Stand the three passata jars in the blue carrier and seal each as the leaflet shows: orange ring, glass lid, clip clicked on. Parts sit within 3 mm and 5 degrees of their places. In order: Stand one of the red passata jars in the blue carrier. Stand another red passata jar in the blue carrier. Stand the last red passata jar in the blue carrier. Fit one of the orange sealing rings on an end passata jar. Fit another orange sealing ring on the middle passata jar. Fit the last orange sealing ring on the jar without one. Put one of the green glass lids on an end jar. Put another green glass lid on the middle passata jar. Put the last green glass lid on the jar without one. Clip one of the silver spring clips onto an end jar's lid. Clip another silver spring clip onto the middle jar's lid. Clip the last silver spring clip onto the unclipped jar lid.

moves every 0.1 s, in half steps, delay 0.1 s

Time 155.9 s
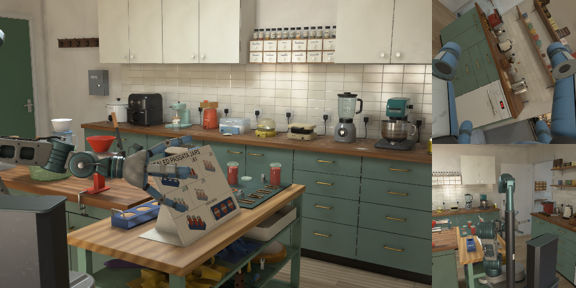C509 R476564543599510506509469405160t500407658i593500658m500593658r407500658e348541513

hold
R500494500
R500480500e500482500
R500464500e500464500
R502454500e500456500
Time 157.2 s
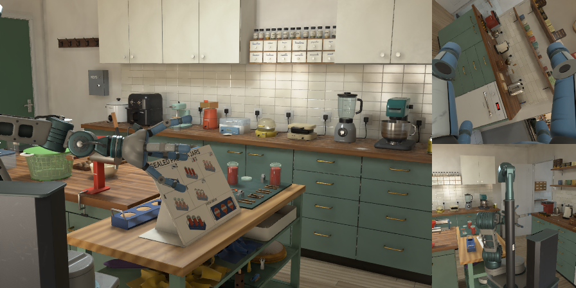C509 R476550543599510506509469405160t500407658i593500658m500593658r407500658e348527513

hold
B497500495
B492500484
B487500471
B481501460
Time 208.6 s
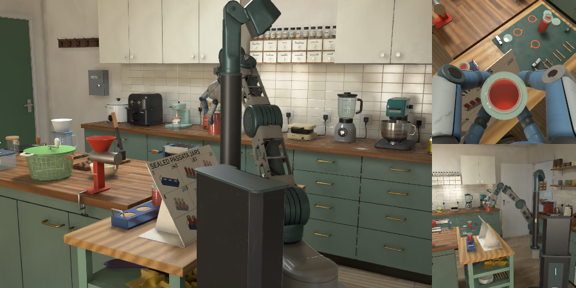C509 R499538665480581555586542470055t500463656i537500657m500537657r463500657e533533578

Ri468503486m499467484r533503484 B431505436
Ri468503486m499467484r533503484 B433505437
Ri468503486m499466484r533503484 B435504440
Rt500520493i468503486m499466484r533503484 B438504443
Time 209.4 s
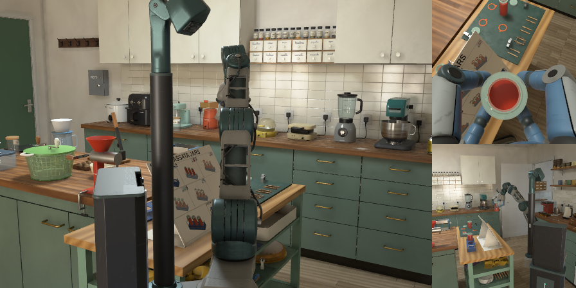C509 R514538645503581559568542439055t500463656i537500657m500537657r463500657e512533553

Ri468503486m499466484r533503484 B456502461
Ri468503486m499466484r533503484 B461502465
Ri468503486m499466484r533503484 B465502470
Ri469503486m499466484r533503484 B469501475
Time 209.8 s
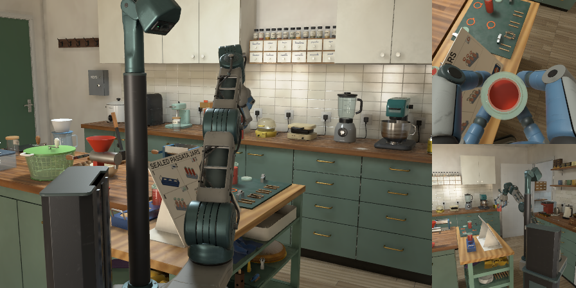C509 R517538637512581558558542430055t500463656i537500657m500537657r463500657e502533546

R498498498i469503486m499466484r533503484 B475501481
Ri469503486m499466484r533503484 B480501485
R502498498i469503486m499466484r533503484 B485501489
Ri469503486m499466484r533503484 B491501494
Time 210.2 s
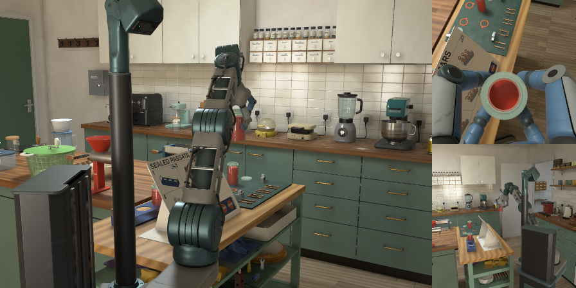C509 R517538633516581557553542426055t500463656i537500657m500537657r463500657e496532543

R498498500i469503487m499466484r533503484 B496501498
Ri469503487m499466484r533503484 B494500503
Ri469503487m499466484r533503484 B484500511
Ri469503486m499466483r533503484 B472500523
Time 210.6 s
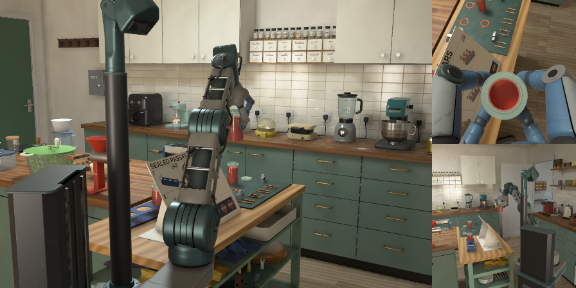C509 R515539633516581557553542426055t500463656i537500657m500537657r463500657e493533543

R490496500i469503486m499466483r533503484 B460499538
R492496500i469503486m498466483r533503484 B451498550
Ri469503487m498466484r533503484 B444497555
R497496497i469503487m498466484r534503484 B440496557
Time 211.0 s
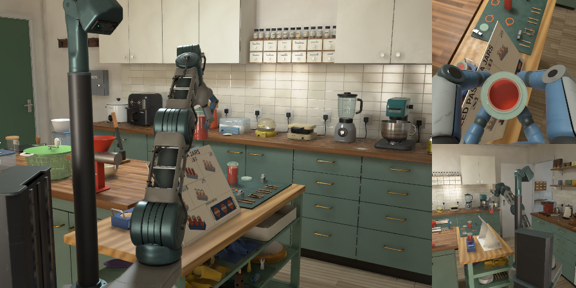C509 R478538638510581558560542432055t500462656i537500657m500537657r463500657e470533545

Ri469503487m498466484r534503484 B439496556
R498498498i469503487m498466484r534503484 B441496553
Ri469503487m498466484r534503484 B445496547
Ri469503487m498466484r534503484 B453497540
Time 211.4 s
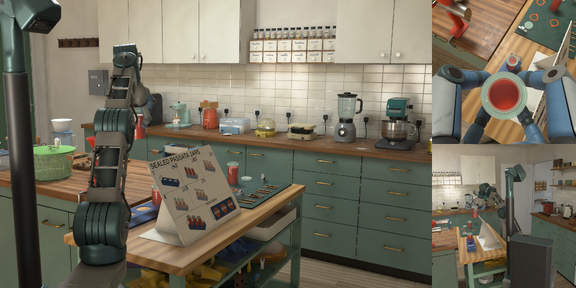C509 R424538638501581559570542442055t500462656i537500657m500537657r463500657e431533546

R505498497i469503487m498466484r534503484 B464497530
Ri469503487m498466484r534503484 B476498519
Ri469504487m498466484r534503484 B489498506
R508500500i469504487m498466483r534503484
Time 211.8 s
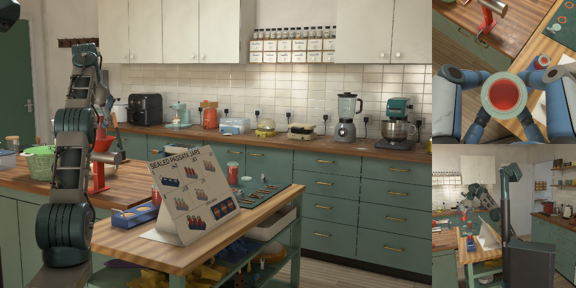C509 R395538635496581559575541448055t500462656i537500657m500537657r463500657e406533543

Ri469504487m498466483r534503484
Ri469504487m498466483r534503484
R495496497i469504487m498466483r534503484
Ri469504487m498466483r534504484
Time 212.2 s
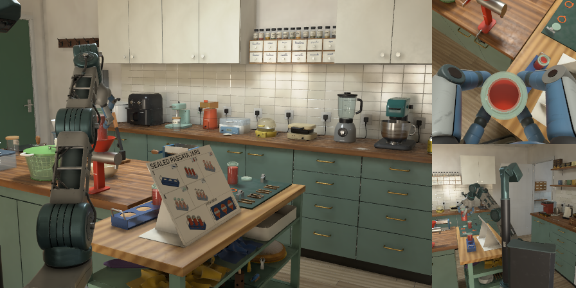C509 R397539635496581559575542448055t500462656i537500657m500537657r463500657e407532542

Ri469504487m498466483r534504484
Ri469504487m498466483r534504484
Ri469504487m498466483r534504484
Ri469504487m498466483r534504484
Ri469504487m498465483r534504484
R502500500i469504487m498465483r534504484 B500500500
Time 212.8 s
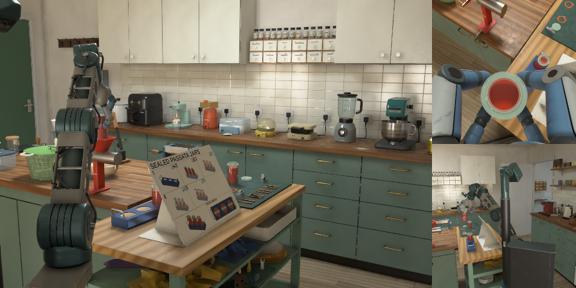C509 R397538635496581559575542448055t500462656i537500657m500537657r463500657e407533542

R505508503i469504487m498465483r534504484
R512522509500502500500i469504487m498465483r534504484
R521540517500504500500i469504487m498465483r534504484
R528560524500504500500i469504487m498465483r534504484e485486474
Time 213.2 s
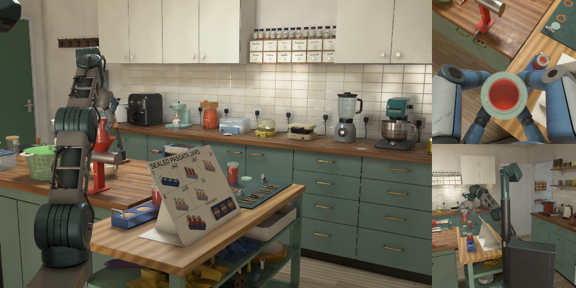C509 R399542637496581559574542447055t500462656i537500657m500537657r463500657e407532541

R536576532500504500500i469504487m498465483r534504484e488490479
R543590536500506500500i469504487m498465483r534504484e492496490
R543598536500508500500i469504487m498465483r534504484e496502501
R542600535500508498500i469504487m498465483r534504483
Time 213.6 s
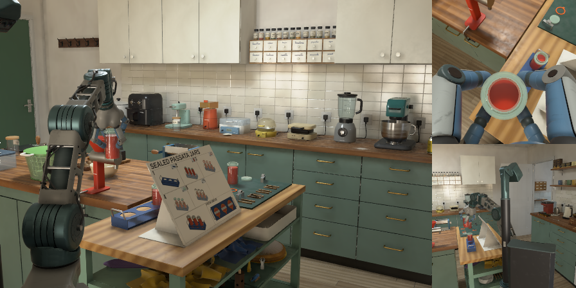C509 R407560644498581558572542444055t500462656i537500657m500537657r463500657e405530538

R542600535500508498500i469504487m498465483r534504483
R543600538500508500500i469504487m498465483r534504483
R547596541500508500500i469504487m498465483r534504483
R552590546500508500500i469504487m498465483r534504484
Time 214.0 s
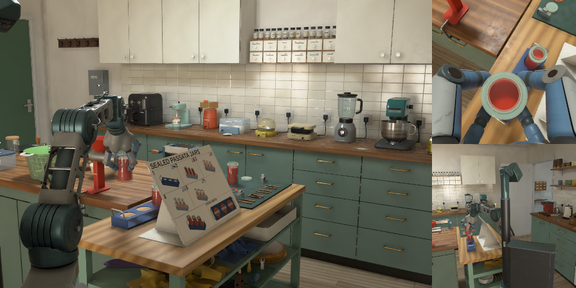C509 R416582652501582558568541440055t500462656i537500657m500537657r463500657e406533542

R553578548500508498500i469504487m498465483r534504484
R552568546500506498500i469504487m498465483r534504483
R538558533500504500500t500519493i469504487m498465483r534504483
R524548520i469504487m498465483r534504483
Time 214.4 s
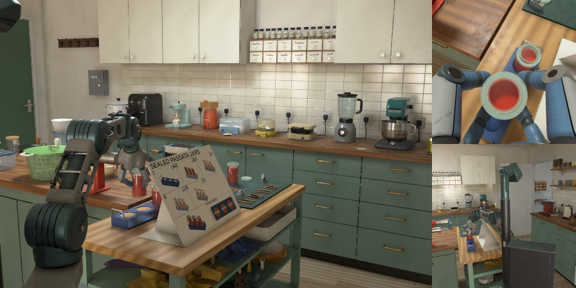C509 R427599662505582557566540436055t500462656i537500657m500537657r463500657e411541552

R510534510i469504487m498465483r534504484
R505522505i469504487m498465483r534504484
R502508500i469504487m498465482r534504483
Ri469504487m498465482r534504483
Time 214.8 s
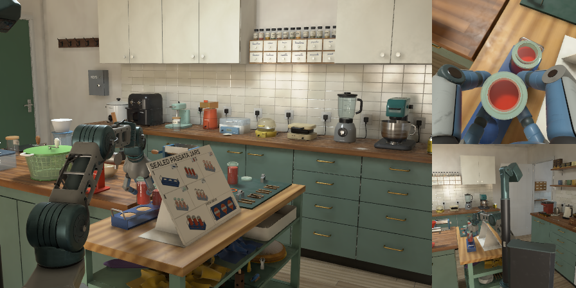C509 R429606664505582557565541436055t500462656i537500657m500537657r463500657e414545556

Ri469504487m498465482r534504483
Ri469504487m498465483r534504483
R500502500500502500500i469504487m498465483r534504483
R500508500i469504487m498465482r534504483
R498516500i469504487m498465482r534504483
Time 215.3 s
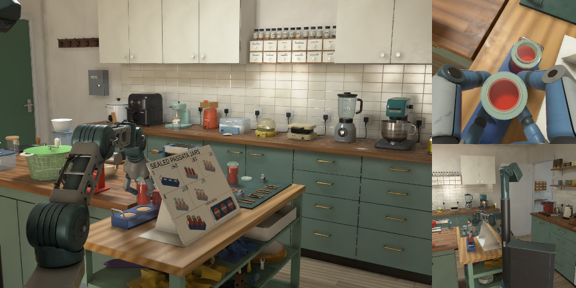C509 R429606664505582557565541436055t500462656i537500657m500537657r463500657e414545556

R500530498498500500500i469504487m498465482r534504483
R500538498i469504487m498465482r534504483
R500536500i469504487m498465482r534504483
R500530500i469504487m498465482r534504483
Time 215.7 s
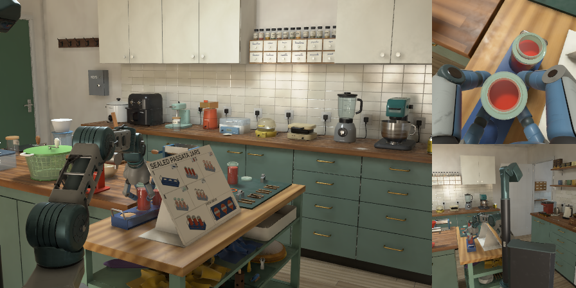C509 R429613664505582556565540435055t500462656i537500657m500537657r463500657e414547557

R500520498i469504487m498465482r534504483
R500512498i470504487m498465482r534504483
Ri470504487m498465482r534504483
Ri470504487m498465482r534504483
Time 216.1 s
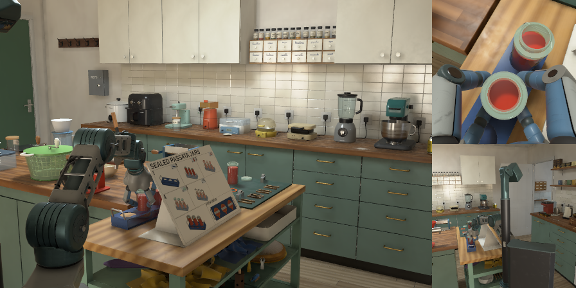C509 R429618664505582556565540435055t500462656i537500657m500537657r463500657e414548558

Ri469504487m498465482r534504483
Ri469504487m498465482r534504483
R500500500t500512496i481503493m499478491r522503491
Rt500502499i497500499m500496499r504500499
Rt500498500i502500500m500502500r498500500
Rt500496500i504500500m500504500r496500500
Rt500494500i506500500m500507500r492500500
Rt500492501i507500500m500508500r491500500
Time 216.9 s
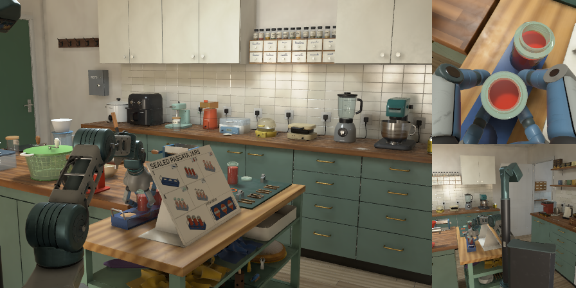C509 R429618664505582556565540435062t500459656i541500657m500540657r460500657e414548558

Rt500495501r494500500
Rt500498501
Rm500501500
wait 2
R500480498
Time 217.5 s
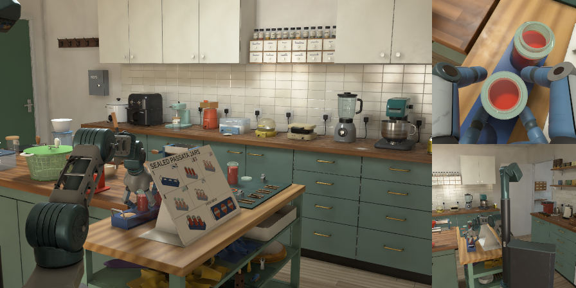C509 R429618664505582556565540435075t500453657i547500657m500547657r453500657e414548558

R500456498
R500426498
R500402500t500495500i504500500m500504500r495500500
R500380500
